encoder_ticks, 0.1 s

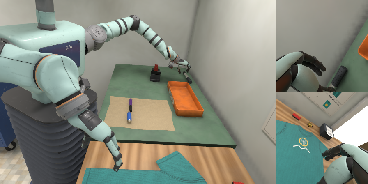R joints -54 138 64 112 93 -58 83, 505 -242 1038, 0 0 -100, 100 0 0, 81, tips 13 -10 103, 18 89 104, 3 90 105. L joints 55 103 -85 85 39 -35 89, 448 710 912, 5 41 -91, -84 -47 -26, 38, tips 12 -14 105, 18 -65 105, 4 -65 106. Torso joints 237. Base. Camera 697 -450 1357, -40 78 -49, 87 49 6
1428,3621,2774,3325,3107,1383,2998,81,13,-10,103,18,89,104,3,90,105,2670,3216,1087,3018,2488,1649,3063,38,12,-14,105,18,-65,105,4,-65,106,237,0,0,2048

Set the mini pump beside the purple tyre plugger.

1428,3621,2774,3325,3108,1383,2998,81,13,-10,103,18,89,104,3,90,105,2648,3155,1087,2888,2438,1687,3052,38,12,-14,105,18,-65,105,4,-65,106,237,0,0,2048
